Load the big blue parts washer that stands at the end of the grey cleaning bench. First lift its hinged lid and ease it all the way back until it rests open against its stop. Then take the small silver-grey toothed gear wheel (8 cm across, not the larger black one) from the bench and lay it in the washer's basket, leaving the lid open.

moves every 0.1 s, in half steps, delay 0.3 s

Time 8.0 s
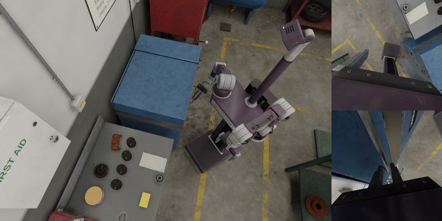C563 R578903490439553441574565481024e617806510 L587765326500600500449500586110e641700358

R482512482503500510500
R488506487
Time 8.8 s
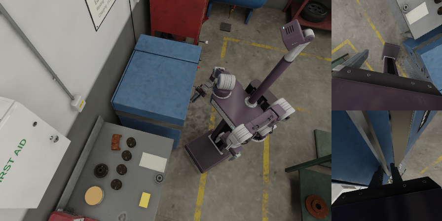C563 R573906486433547442566573483024e616814504 L587765326500600500449500586110e641700358

hold
hold
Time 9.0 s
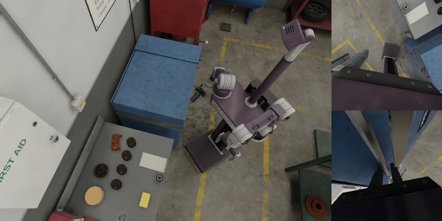C563 R573906486433547442566573483024e616815504 L587765326500600500449500586110e641700358

hold
hold
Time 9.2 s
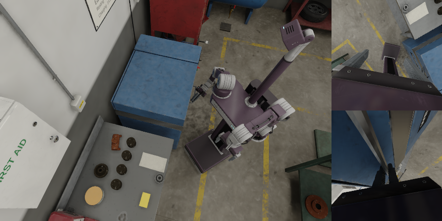C563 R573906486433546442566573483012e616815504 L587765326500600500449500586110e641700358

hold
R502486496498498500500
R504470496496496502500
R506446495494494505500
R507424495494492505500
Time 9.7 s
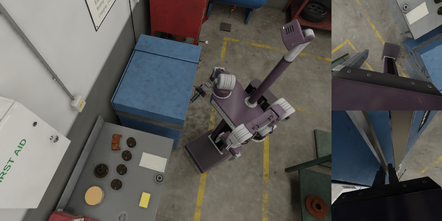C563 R573906486433547442566573483012e616815504 L587765326500600500449500586110e641700358

R507412495495492507500
R506414495494492505500
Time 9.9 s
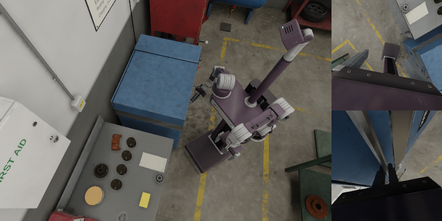C563 R573906486434547441566573483012e616813505 L586765327500600500449500586110e641701358

R504414498494492505500
R504400502494494505500
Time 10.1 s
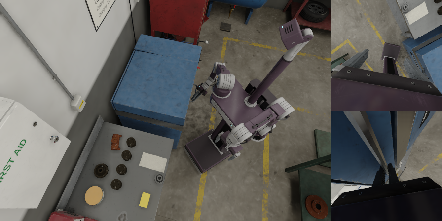C563 R574900486434545440566573483012e617807509 L586764327500600500449500586110e641701358

R502398502
R500406502
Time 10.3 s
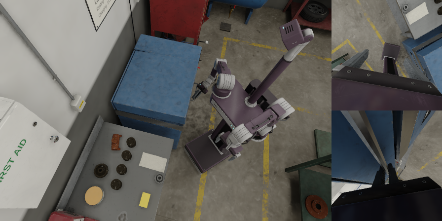C563 R574892486435544438566573483012e617800513 L587764326500600500449500586110e641701358

R498412504
R498410504
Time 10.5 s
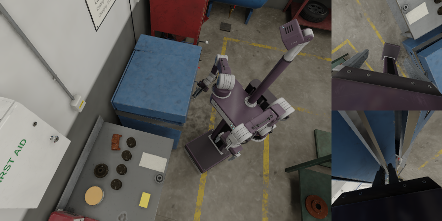C563 R574882486436544437566573483012e617792516 L587764326500600500449500586110e641701358

R496408504498498502500
R495410507500500502500
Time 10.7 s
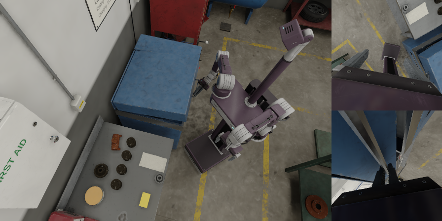C563 R574875486436544437566573483012e617784518 L587765326500600500449500586110e641700358

R493410507502502502500
R491408509502502502500
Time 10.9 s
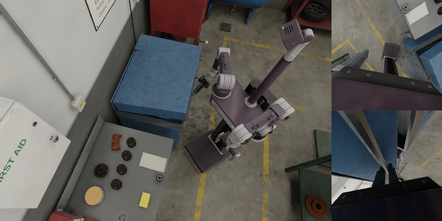C563 R574869486436544437566573483012e617776519 L587765326500600500449500586110e641700358

R489406509504504502500
R487406510506506499500
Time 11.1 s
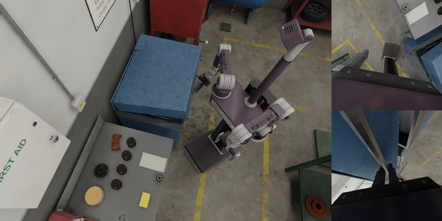C563 R573859486436544437567573483012e616768520 L586765326500600500449500586110e641700358

R485404512506506499500
R481402512506506499500
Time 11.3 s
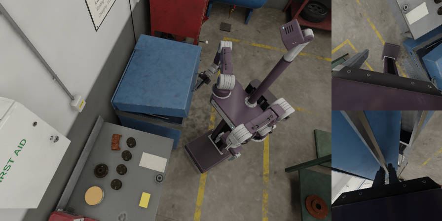C563 R571851487436545438567572483012e615760519 L587765326500600500449500586110e641700358

R479400512506506501500
R476400515508508501500
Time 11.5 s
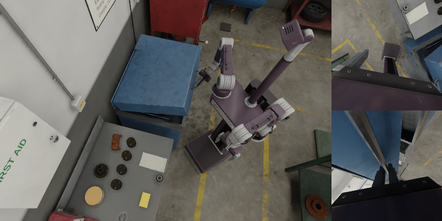C563 R570845487435547440568572483012e614750517 L587765326500600500449500586110e641700358

R472396515508508501500
R470394518508508501500
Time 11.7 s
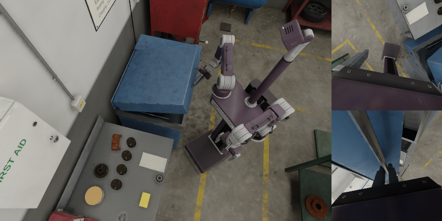C563 R567834488434549443568571483012e613741514 L587765326500600500449500586110e641700358

R466394518508508501500
R462392518508508503500
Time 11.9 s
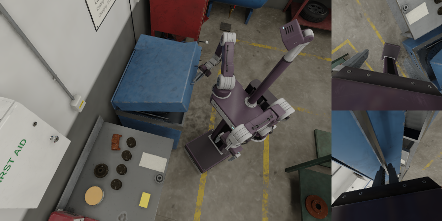C563 R565826489434551445569571483012e611732509 L587765326500600500449500586110e641700358

R458392521509508505500
R456394521509508505500
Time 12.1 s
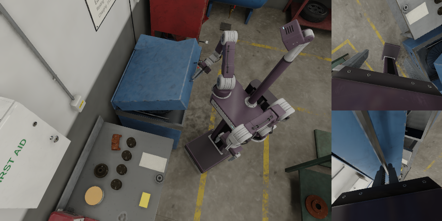C563 R562819489433552447569570482012e609723503 L587765326500600500449500586110e641700358

R452394522511508505500
R448394524511510507500
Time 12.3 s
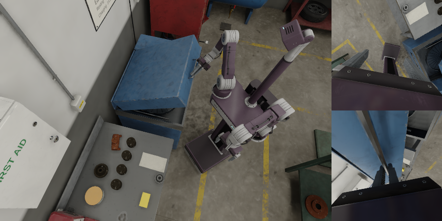C563 R557807491432555451569570482012e607716495 L587765326500600500449500586110e641700358

R446396524511510509500
R442398525511510509500
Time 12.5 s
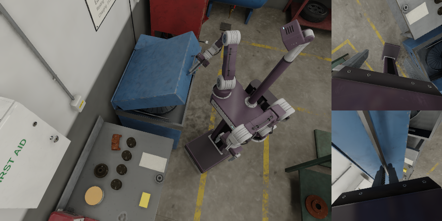C563 R554800492431555453569570482012e605710487 L587765326500600500449500586110e641700358

R439398527511510509500
R437400527513510511500
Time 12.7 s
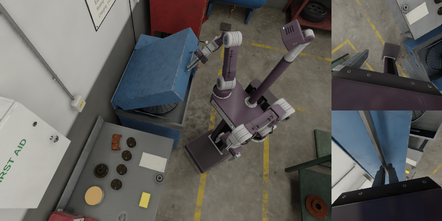C563 R547788494429557457568571483012e604706480 L587765326500600500449500586110e641700358

R433400530514512513500
R431402530514512513500
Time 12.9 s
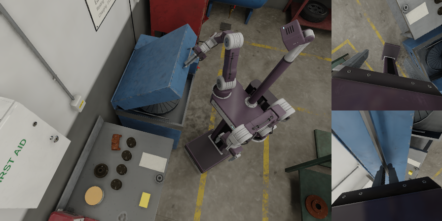C563 R542780495428557461567572483012e604703474 L587765326500600500449500586110e641700358

R427404531514514513500
R425406533514514513500
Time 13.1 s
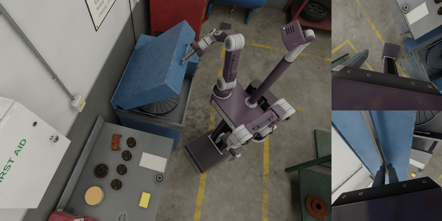C563 R537773496426557464566574483012e603701469 L587765325500600500449500586110e641700358

R421408533514514513500
R417408534516514512500
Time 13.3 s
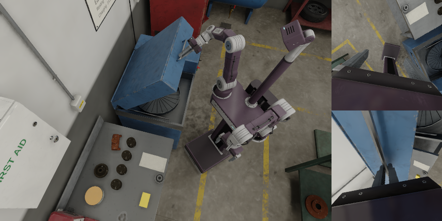C563 R529763499424557470563576484012e603700466 L587765325500600500449500586110e641700358

R416410536516516512500
R414414536514516515500
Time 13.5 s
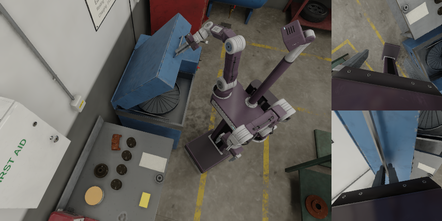C563 R522756501422557475561578485012e602700464 L587765325500600500449500586110e641700358

R412416536514516515500
R410418537514516515500
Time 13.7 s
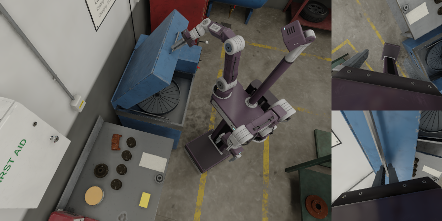C563 R514748503420556481559579485012e601700463 L587765325500600500449500586110e641700358

R406420539514516517500
R404422539514516518500
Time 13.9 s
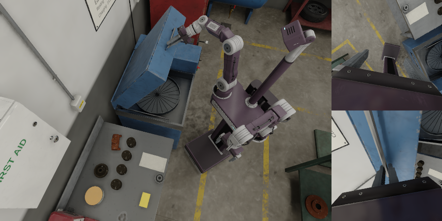C563 R506741505418555486557581486012e599700463 L587765325500600500449500586110e641700358

R402426539514516520500
R402430539515516522500
